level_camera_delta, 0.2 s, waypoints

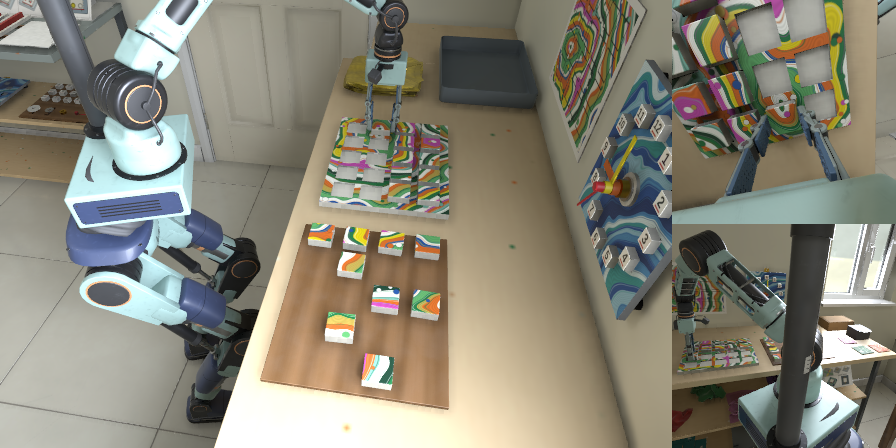R 116 671 1053, -1 100 0, -99 -1 16, 47. Camera 712, 0 70 71, 100 1 0

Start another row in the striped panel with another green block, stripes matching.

R500501500499501499504
